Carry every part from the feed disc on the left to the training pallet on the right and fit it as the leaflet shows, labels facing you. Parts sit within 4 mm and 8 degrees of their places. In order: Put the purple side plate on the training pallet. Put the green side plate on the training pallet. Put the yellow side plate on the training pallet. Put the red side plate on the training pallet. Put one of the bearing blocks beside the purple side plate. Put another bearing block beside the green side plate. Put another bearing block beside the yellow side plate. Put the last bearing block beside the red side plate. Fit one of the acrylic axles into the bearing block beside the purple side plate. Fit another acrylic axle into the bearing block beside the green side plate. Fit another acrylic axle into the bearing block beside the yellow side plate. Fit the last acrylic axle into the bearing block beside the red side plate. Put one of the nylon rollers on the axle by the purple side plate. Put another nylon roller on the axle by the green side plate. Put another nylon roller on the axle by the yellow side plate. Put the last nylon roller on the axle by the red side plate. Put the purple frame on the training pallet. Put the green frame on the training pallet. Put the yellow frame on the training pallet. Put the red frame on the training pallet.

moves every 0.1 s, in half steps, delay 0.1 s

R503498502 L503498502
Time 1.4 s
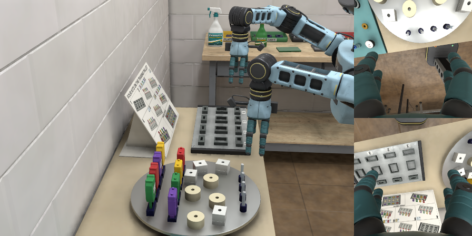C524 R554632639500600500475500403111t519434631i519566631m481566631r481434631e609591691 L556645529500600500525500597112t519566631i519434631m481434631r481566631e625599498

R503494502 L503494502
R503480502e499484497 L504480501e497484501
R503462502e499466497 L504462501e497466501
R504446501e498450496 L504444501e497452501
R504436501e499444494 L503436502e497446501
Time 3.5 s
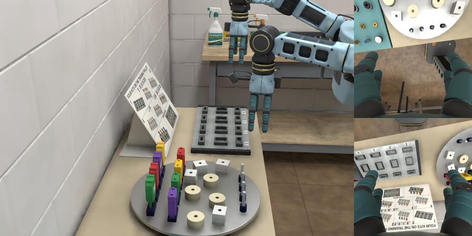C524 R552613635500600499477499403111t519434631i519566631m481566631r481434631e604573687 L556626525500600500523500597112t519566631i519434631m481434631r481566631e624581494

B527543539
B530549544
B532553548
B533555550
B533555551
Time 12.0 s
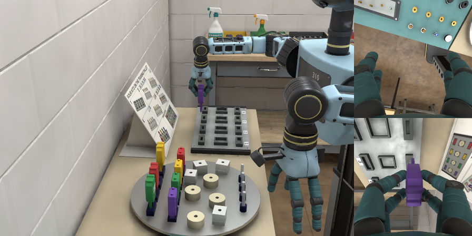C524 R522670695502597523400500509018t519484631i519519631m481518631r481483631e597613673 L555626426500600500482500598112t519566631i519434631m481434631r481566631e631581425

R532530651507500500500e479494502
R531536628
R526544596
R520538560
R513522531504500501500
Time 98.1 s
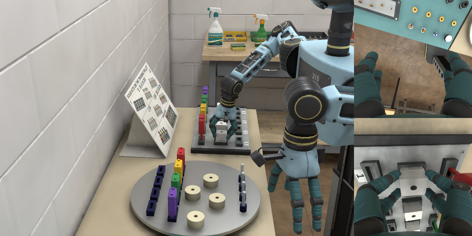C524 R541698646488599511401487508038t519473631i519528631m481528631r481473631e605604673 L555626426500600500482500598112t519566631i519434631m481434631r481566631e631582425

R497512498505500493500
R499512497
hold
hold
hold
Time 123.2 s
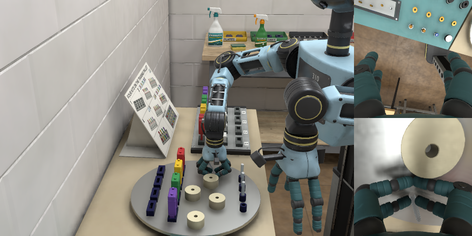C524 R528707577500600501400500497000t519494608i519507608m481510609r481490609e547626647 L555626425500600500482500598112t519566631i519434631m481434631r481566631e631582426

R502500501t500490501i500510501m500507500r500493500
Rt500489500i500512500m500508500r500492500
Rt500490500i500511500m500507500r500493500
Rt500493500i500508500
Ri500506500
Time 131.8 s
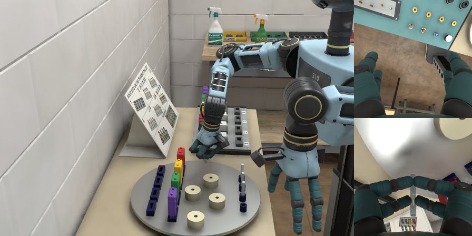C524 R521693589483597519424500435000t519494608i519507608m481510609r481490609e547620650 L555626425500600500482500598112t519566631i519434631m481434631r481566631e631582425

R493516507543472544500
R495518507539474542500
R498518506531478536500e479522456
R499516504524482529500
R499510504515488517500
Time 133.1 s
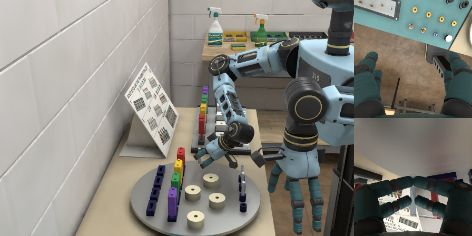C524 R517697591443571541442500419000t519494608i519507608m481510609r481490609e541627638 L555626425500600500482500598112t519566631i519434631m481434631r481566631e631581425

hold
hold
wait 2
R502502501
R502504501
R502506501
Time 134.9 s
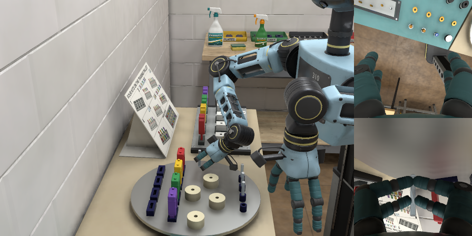C524 R518700591443571541442500419000t519493608i519508608m481510609r481490609e541628637 L555626425500600500482500598112t519566631i519434631m481434631r481566631e631581425

Rm500510500r500491500
Ri500507500m500506500r500494500
hold
hold
hold
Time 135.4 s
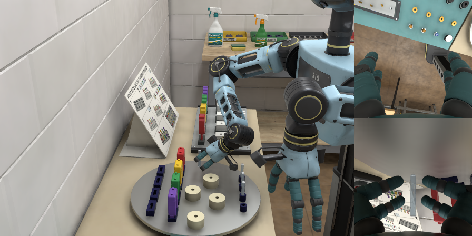C524 R518700591443571541442500419026t519479609i519521609m481521609r481479609e541628637 L555626425500600500482500598112t519566631i519434631m481434631r481566631e631581425

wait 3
R511474495
R518448488
R521428488
R516424491
R509444497
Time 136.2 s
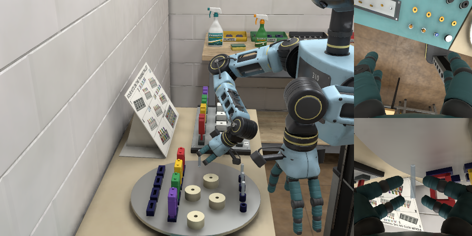C524 R520691589443571541442500418026t519479609i519521609m481521609r481479609e540627638 L555626425500600500482500598112t519566631i519434631m481434631r481566631e631581425

R506470499
hold
hold
hold
hold
Rt500495507i500505507m500505507r500495507
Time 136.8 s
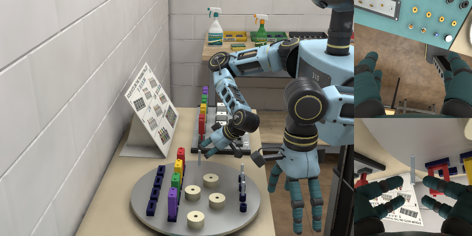C524 R521686589443571541442500419026t519479609i519521609m481521609r481479609e540625638 L555626425500600501482500598112t519566631i519434631m481434631r481566631e631581425

Rt500482517i500519518m500519518r500481518
Rt500467520i500534521m500535521r500465521
Rt500464514i500535515m500535515r500465515
Ri500528505m500528505r500472505
Rt500487500
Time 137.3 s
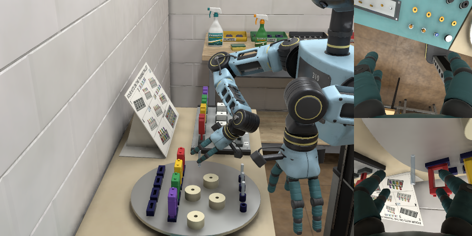C524 R521686589443571541442500419097t519442632i519555631m481556632r481444632e540625638 L555626425500600500482500598112t519566631i519434631m481434631r481566631e631581425

hold
hold
R499494504497506498500t500505500i500493500m500493500r500507500
R499488504495512494500t500512500i500487500m500487500r500513500
R498486506493516493500t500512500i500487500m500488500r500512500
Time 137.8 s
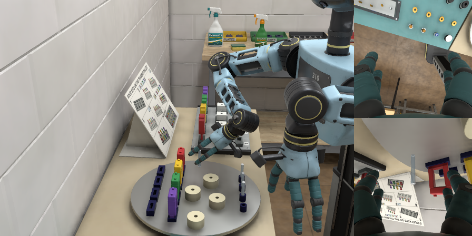C524 R521686589444572541441500420108t519438631i519562631m481562631r481438631e540625638 L555626425500600500482500598112t519566631i519434631m481434631r481566631e631581425

R498484506492516490500t500511500i500488500m500489500r500511500
R497482508489520488500t500511500i500487500m500488500r500512500
R496478509486526485500t500511500i500487500m500488500r500512500
R495474511483530486500t500511500i500488500m500489500r500512500e505480518
R494472513481532485500t500511500i500488500m500488500r500512500
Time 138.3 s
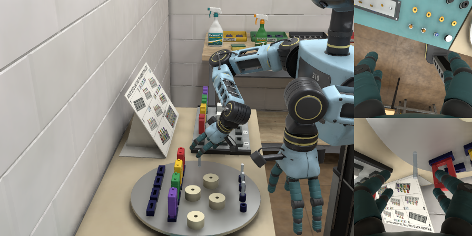C524 R520682590457579543429500429069t519457631i519542631m481544631r481456631e541623641 L555626425500600501482500598112t519566631i519434631m481434631r481566631e631581425

R494472513480532486500t500511500i500488500m500488500r500512500
R494474513480534486500t500512500i500488500m500488500r500512500
R495474511480534486500t500512500i500489500m500488500r500512500
R495476511477534487500t500503499i500496499m500496499r500504499
R494478513476534489500t500506498i500490498m500490498r500510498
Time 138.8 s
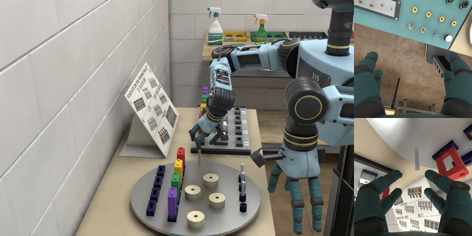C524 R519677592476589539414500448036t519474631i519526631m481527631r481473631e543619645 L555626425500600501482500598112t519566631i519434631m481434631r481566631e631582425

R494482513477534491500t500502500i500498500m500498500r500502500
R495488514477534491500t500506499i500494499m500493499r500507499
R495492514477534491500t500501501i500501501m500500501r500500501
R495496514476534493500t500502500i500496500m500496500r500504500
R495498514475534495500t500499501i500502501m500501501r500499501
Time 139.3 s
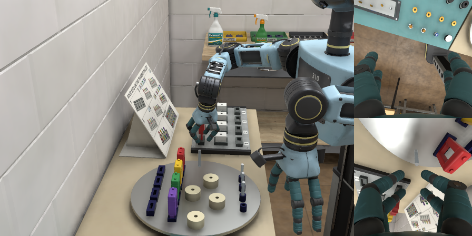C524 R518674594492596528404500471026t519478631i519521630m481522631r481478631e547617651 L555626425500600501482500598112t519566631i519434631m481434631r481566631e631582425

R495504514476532496500
R496510512475532497500
R496514512477530499500
R496516512478530500500m500501500r500499500
R498520511481524499500
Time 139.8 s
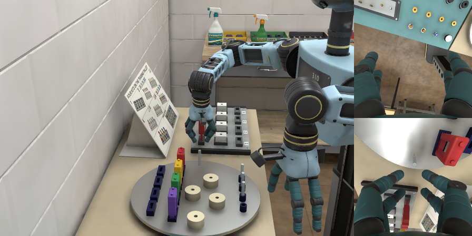C524 R517676596499599511400500495028t519478631i519522631m481522631r481478631e553616657 L555626425500600501482500598112t519566631i519434631m481434631r481566631e631582425

R499524509484520501500
R500524507487516501500
R500524507489514502500
R501516506
hold
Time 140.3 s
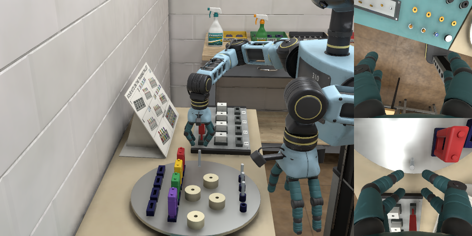C524 R516681597500600501400500508028t519478631i519523631m481523631r481477631e557616660 L555626425500600500482500598112t519566631i519434631m481434631r481566631e631582425

hold
hold
R504500498500502500500
R505500496
hold
hold
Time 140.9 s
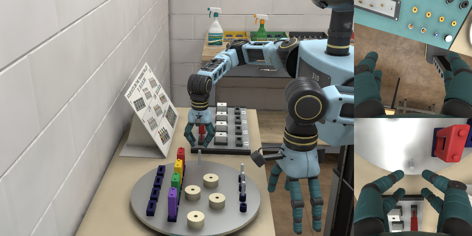C524 R516681597500600500400500510028t519478631i519523631m481523631r481477631e558617661 L555626425500600500482500598112t519566631i519434631m481434631r481566631e631582425

hold
hold
Re494480501
Re492468502
Re490462500
Re490460500
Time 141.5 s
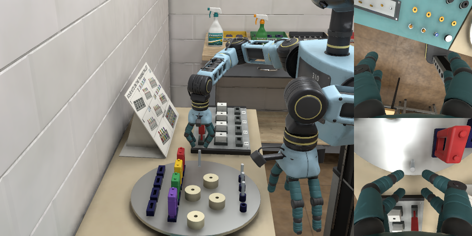C524 R517681597500600500400500510028t519478631i519523631m481523631r481477631e557614661 L555626426500600500482500598112t519566631i519434631m481434631r481566631e631582425

Re489462498
Re489460498
R503498502
hold
hold
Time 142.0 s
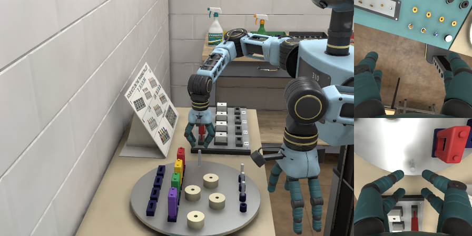C524 R517681597500600500401500510028t519478631i519523631m481523631r481477631e555607660 L555626425500600500482500598112t519566631i519434631m481434631r481566631e631582425

hold
R502500501
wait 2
R502512501t500506500i500495500m500494500r500506500
R502526501499502502500
R502536501t500506500i500495500m500494500
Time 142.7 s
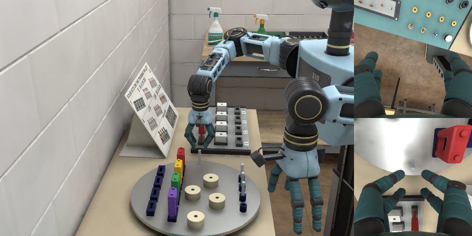C524 R517682597500600500401500510024t519481631i519521631m481520631r481480631e555606660 L555626425500600500482500598112t519566631i519434631m481434631r481566631e631582425

R502536501t500506500i500495500m500494500r500506500
R502528501t500506500i500495500m500494500r500506500
R502520501t500506500i500495500m500494500r500506500
Rt500506500i500495500m500494500r500506500
Rt500506500i500495500m500494500r500506500
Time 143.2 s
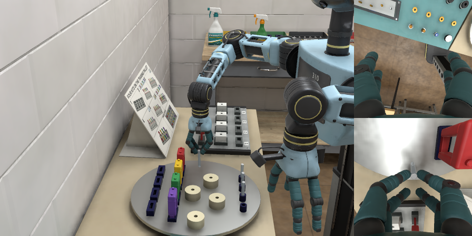C524 R517689597500600500401500511008t519490632i519514631m481512631r481488631e554608659 L555626425500600500482500598112t519566631i519434631m481434631r481566631e631582425

Rt500500499i500500499m500494500r500506500
Rt500503499i500497499m500498499r500502499
Rt500507497i500490496m500494496r500506496
Rt500511495i500484493m500488493r500512493
R503484502t500512494i500481491m500485492r500515492
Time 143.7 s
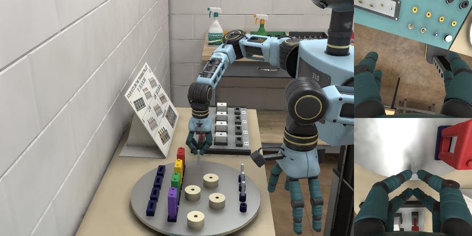C524 R517689597499600500401499511005t519492631i519514631m481506630r481494630e554609659 L555626425500600500482500598112t519566631i519434631m481434631r481566631e631582425

R503456502t500511495i500481492e505480506
R506434512i500482492m500487493r500513493
R510424528
R517432563
R528448604
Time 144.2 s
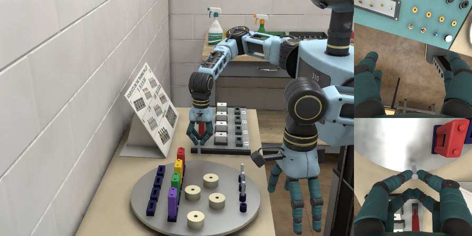C524 R517678600499600500401499511004t519493631i519513631m481505630r481494630e557605662 L555626425500600501482500598112t519566631i519434631m481434631r481566631e631582425

R537460637
R543468656
R546474663
R548482667
R548490667e626514504
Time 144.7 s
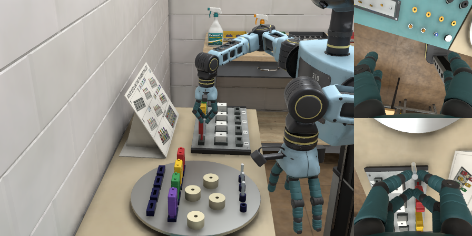C524 R524671629499600499401499511004t519493631i519513631m481505630r481494630e583606673 L556626426500600501482500598112t519566631i519434631m481434631r481566631e631582425

R547500668502498497500e613512498
R547506668e593512491
R548510669e576508489
R548510669e561506489
R548510669e543504491
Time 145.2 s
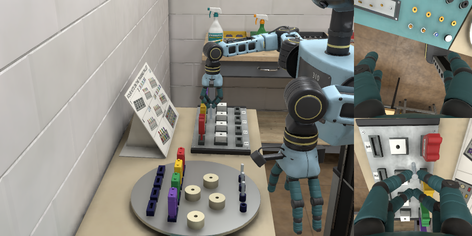C524 R532671664500600498400500510004t519493631i519513631m481505630r481494630e607608673 L556626426500600501482500598112t519566631i519434631m481434631r481566631e631582425

R550510671e526502494
R550510671e508500498
R548510669e494502501
R548510669
R546512665
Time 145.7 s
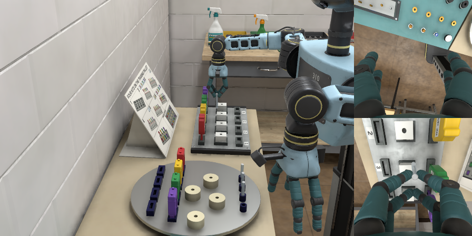C524 R541673699500600498401500510004t519493631i519513631m481505630r481494630e612609672 L556626426500600500482500598112t519566631i519434631m481434631r481566631e631582425

R545520657
R537530633
R528542600
R519538564
R511522534
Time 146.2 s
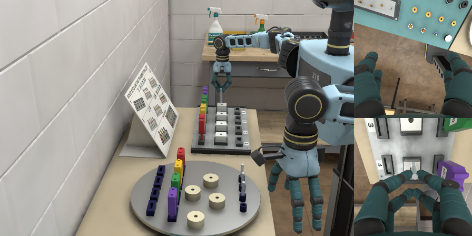C524 R548679727500600498401500510004t519493631i519513631m481505630r481494630e600609674 L555626426500600500482500598112t519566631i519434631m481434631r481566631e631582425

hold
hold
hold
hold
hold
hold
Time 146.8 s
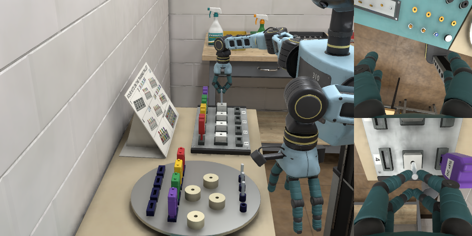C524 R548681730500600500400500510004t519493631i519513631m481505630r481494630e597609674 L556626426500600500482500598112t519566631i519434631m481434631r481566631e631582425

hold
R502498497
hold
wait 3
R506500499501498503500
R509502497503498507500
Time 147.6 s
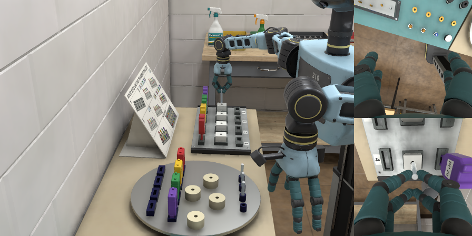C524 R548681730500600500400500510004t519493631i519513631m481505630r481494630e597609674 L556626426500600500482500598112t519566631i519434631m481434631r481566631e631582425

R509504497
R507508497501500506500
R504510498
R501512498
R500510500
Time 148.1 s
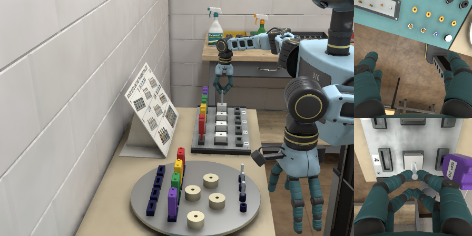C524 R549683730497600501400497509004t519493631i519513631m481505630r481494630e600610674 L556626426500600500482500598112t519566631i519434631m481434631r481566631e631582425

R500510500
R503510499
R503512499
R503512499
R501512498
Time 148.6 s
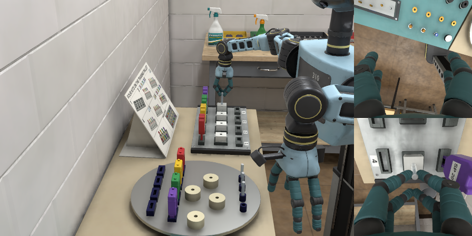C524 R549685730497600500400497509004t519493631i519513631m481505630r481494630e599610674 L556626426500600500482500598112t519566631i519434631m481434631r481566631e631582425

R501510498
R501510498
R503510499
R501510498
R501508498
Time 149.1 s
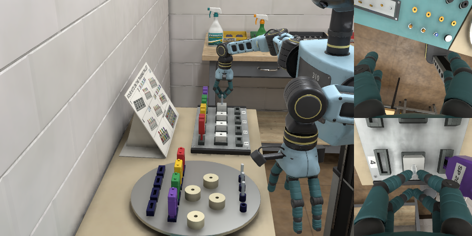C524 R549688730497600500400497509004t519493631i519513631m481505630r481494630e598610674 L556626426500600500482500598112t519566631i519434631m481434631r481566631e631582425

hold
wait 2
R502500501t500507497i500485494m500490495r500510495
R502498501t500502499i500495498m500497498r500503498
Rt500499500i500501500m500501500r500499500
R503496499t500497500i500503500m500503500r500497500
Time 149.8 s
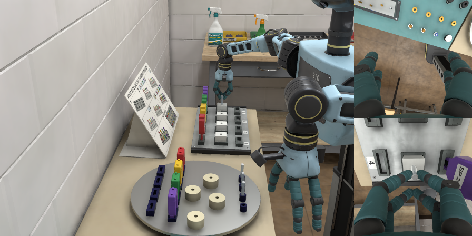C524 R549689730496600500400496509005t519492631i519513631m481506630r481494630e598611674 L556626426500600500482500598112t519566631i519434631m481434631r481566631e631582425

R503480499t500495500i500505500m500505500r500495500
R501458498t500485500i500514500m500514501r500487501
R501426496t500488500i500510500m500513501r500487501
R500404490i500503500m500510501r500490501e530490499
R493410471m500505500
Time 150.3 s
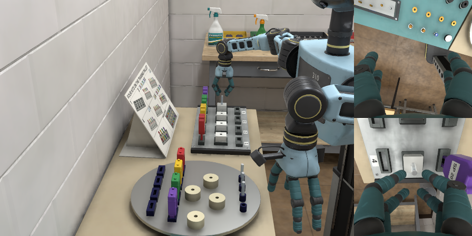C524 R549683730496600500400496509029t519479631i519524631m481517631r481483631e600609674 L555626426500600500482500598112t519566631i519434631m481434631r481566631e631582425

R481434446r500497500
R468464410
R455482379498500499500m500501500
R447494354
R445498343e517500497
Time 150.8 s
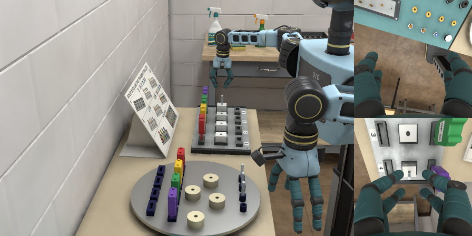C524 R544670717496600501401496509029t519477631i519523631m481522631r481477631e609608673 L556626426500600500482500598112t519566631i519434631m481434631r481566631e631582425

R444498338498500499500e503504499
R446498339e492506502
R447498337
R450500337
R455500336496500499500
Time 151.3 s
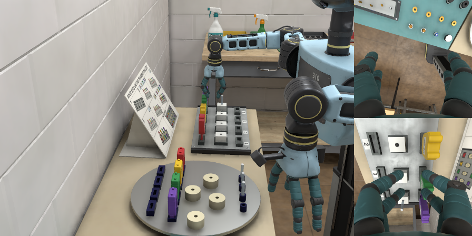C524 R533670684497600502400497509029t519477631i519523631m481522631r481477631e610608672 L556626426500600500482500598112t519566631i519434631m481434631r481566631e631582425

R459500334
R463500331e428498506
R468502332e419498505
R475504332e406498499
R480506331
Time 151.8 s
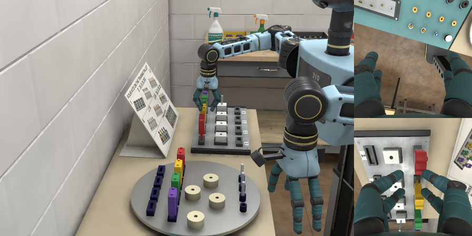C524 R525670649498600501400498510029t519477631i519523631m481522631r481477631e597607674 L555626426500600500482500598112t519566631i519434631m481434631r481566631e631582425

R489510332497500498500
R498514331
R506518332
R515518330
R524518332e366496434
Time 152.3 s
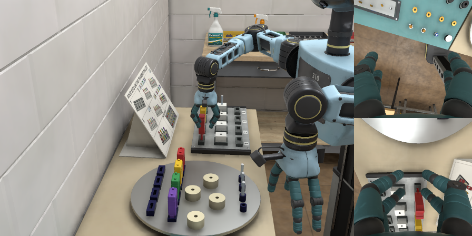C524 R523673614499600501400499510029t519477631i519523631m481522631r481477631e573605670 L555626426500600500482500598112t519566631i519434631m481434631r481566631e631582425

R533518333e367496418
R545518336
R554518341
R565518343
R571518347e404520364
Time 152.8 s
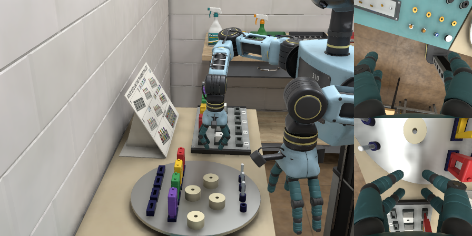C524 R530677580499600501400499510029t519477631i519523631m481522631r481477631e546605652 L555626425500600500482500598112t519566631i519434631m481434631r481566631e631582425

R579518353e419522357
R583516363e436524356
R576514387497500498500e457524376
R561510415e474518404
R538506451
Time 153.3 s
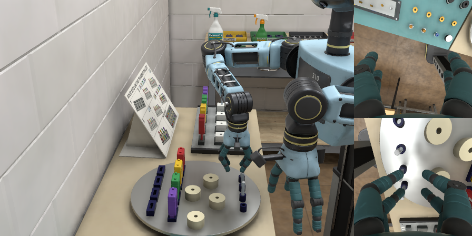C524 R545680550499600501400499510029t519477631i519523631m481522631r481477631e530610623 L555626425500600500482500598112t519566631i519434631m481434631r481566631e631582425

hold
hold
R504500501
hold
hold
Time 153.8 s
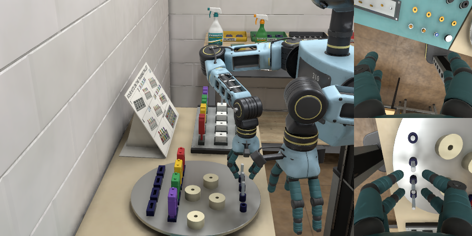C524 R550681544500600500400500510029t519477631i519523631m481522631r481477631e529611616 L555626425500600500482500598112t519566631i519434631m481434631r481566631e631582425

hold
hold
R501500506
hold
hold
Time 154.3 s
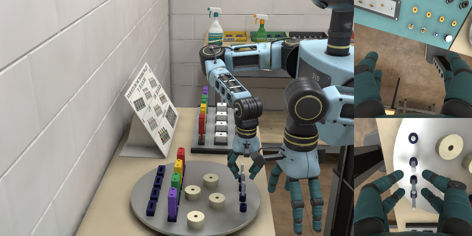C524 R550681544500600500400500510029t519477631i519523631m481522631r481477631e529611616 L555626425500600501482500598112t519566631i519434631m481434631r481566631e631582425

hold
hold
R501512503t500505500i500494500m500495500r500505500
R501526503
R501536503t500505500i500494500r500505500
R501536503t500505500i500494500m500495500r500505500
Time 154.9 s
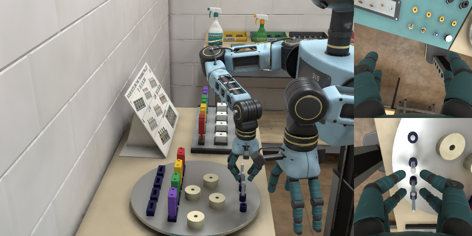C524 R550684544500600500400500510020t519481631i519518631m481519631r481481631e529612616 L556626425500600501482500598112t519566631i519434631m481434631r481566631e631582425

R501528503t500505500i500494500m500496500r500505500
R501520503t500505500i500494500m500496500r500505500
R503512502t500505500i500494500m500495500r500505500
Rt500505500i500494500r500505500
Rt500500499i500499499m500495500r500505500
